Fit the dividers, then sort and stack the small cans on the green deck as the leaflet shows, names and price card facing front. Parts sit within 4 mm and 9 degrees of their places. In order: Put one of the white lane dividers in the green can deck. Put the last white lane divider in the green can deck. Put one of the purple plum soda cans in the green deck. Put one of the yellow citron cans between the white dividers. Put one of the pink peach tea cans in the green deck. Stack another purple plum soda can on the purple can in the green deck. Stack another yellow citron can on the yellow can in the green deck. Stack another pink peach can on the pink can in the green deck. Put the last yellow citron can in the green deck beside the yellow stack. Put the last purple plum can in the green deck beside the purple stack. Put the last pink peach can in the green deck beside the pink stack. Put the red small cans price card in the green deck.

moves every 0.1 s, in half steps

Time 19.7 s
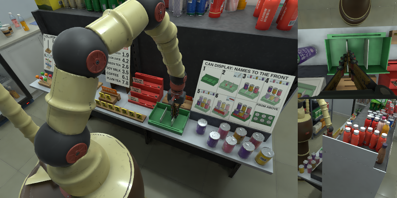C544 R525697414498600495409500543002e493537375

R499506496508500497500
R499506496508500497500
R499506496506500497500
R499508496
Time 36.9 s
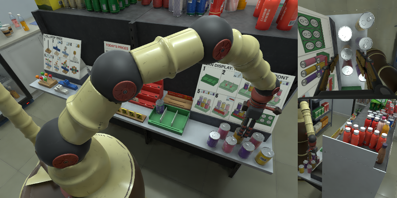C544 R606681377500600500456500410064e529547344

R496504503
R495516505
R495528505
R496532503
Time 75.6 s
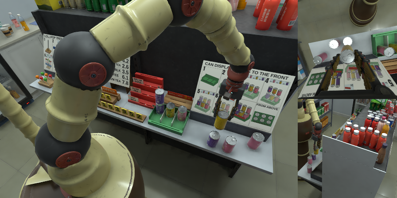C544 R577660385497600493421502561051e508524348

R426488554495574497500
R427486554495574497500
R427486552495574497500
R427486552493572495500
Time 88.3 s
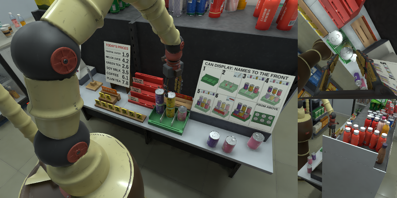C544 R521654423500600500585500553064e477512361

R548488472500476500500
R571504461500466500500
R586510454500458500500
R593510449500454500500
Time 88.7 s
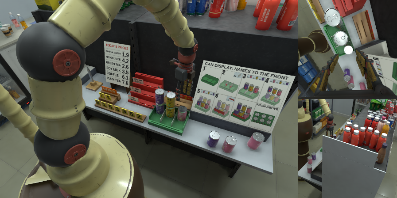C544 R536656415499600500568500573064e484513358

R593510447500452500500
R593508447500452498500
R591510447500452498500
R593510449500452498500
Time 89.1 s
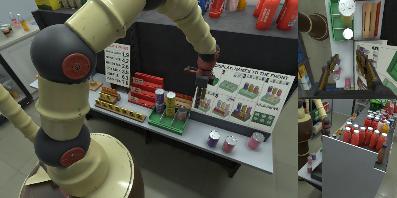C544 R555658405499600500539500592064e494517355

R593512449500452498500
R595510449500452498500
R593510447500452498500
R593510447500452498500
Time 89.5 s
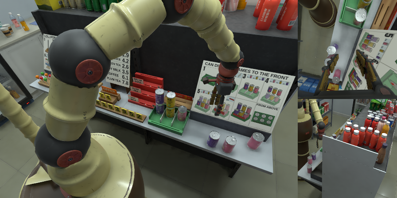C544 R573661396499600500510500600064e506524350

R591510449500452498500
R591510449500452498500
R591510449499452496500
R591510449499452496500
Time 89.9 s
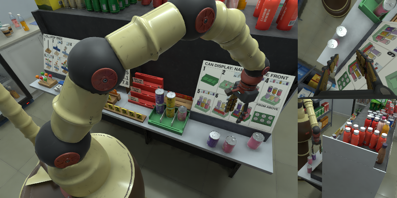C544 R595664384499600500471500596064e517532346

R591510449500454498500
R592510451500454498500
R590512452500454498500
R578518455500458498500
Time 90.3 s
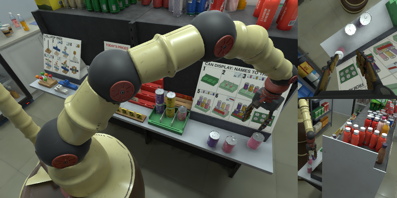C544 R613667375499600500444499583064e528543341

R565528463500464498500
R543544475499474496500
R524556486499484496500
R507550495
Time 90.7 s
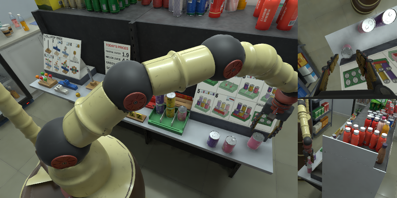C544 R624678369499600500428499570064e535556339

R500534500
R496514501
hold
hold
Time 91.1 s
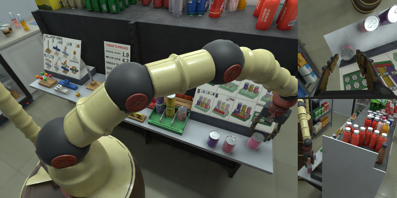C544 R624681369500600500428500570064e536559339

R496494499500500500500
R498496500
R498502500
R498512500
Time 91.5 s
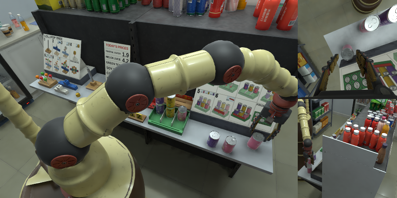C544 R624681369500600500428500570064e537560339

R498522500
R500530500
R498530500
R496524501
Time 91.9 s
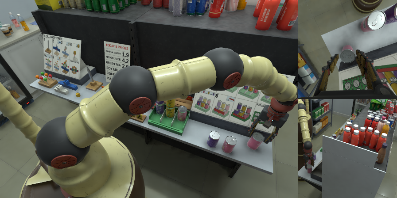C544 R625689369500600500428500570064e538565340

R496512501
hold
hold
R496496499500500500481
hold
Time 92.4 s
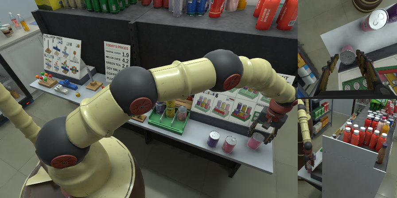C544 R625690369500600500428500570064e538566340

hold
hold
hold
hold
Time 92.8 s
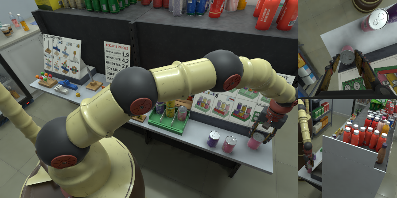C544 R625690369500600500428500570051e538566340

hold
hold
R496492499500500498493
R496480499500500498504
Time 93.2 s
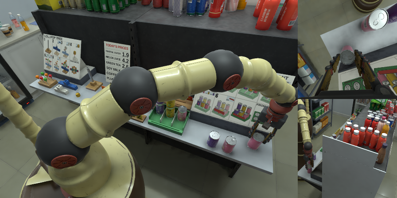C544 R625690369500600500428500570051e538566340

R496460501500500500500
R495430505500502500500
R485414506500504500500
R464416518498510500500
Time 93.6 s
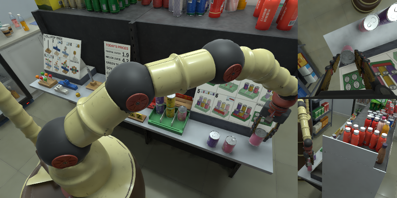C544 R624679370500600500429500571051e536557339

R444430529496516503500
R424452542494522503500
R410468548494526503500
R403476552494530503500
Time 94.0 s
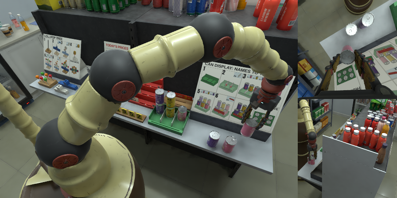C544 R612669376500600497438502579051e527543344

R403476552496530503500
R403474552496530503500
R403476552494530503500
R405476553494530501500
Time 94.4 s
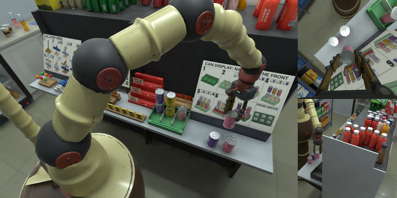C544 R590664388498600494459505591051e516533350

R403478554494530501500
R403476554494530501500
R403476552494530501500
R405476551494530501500
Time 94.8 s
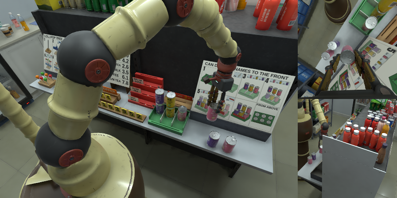C544 R573661398496599490477509597051e506527356

R405476551494530501500
R405474551494528501500
R406476549494528501500
R412478546496528501500
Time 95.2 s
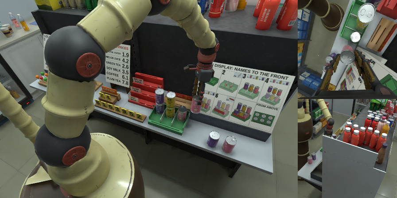C544 R551656411494599486501514599051e495522362

R421482541496526501500
R442494529496518501500
R462510518498512500500
R483524507
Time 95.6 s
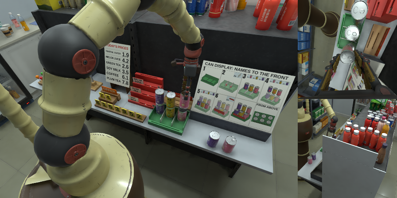C544 R537656418493598484515517597051e489521366

R494526501
R500516498
R500502498500500500500
hold
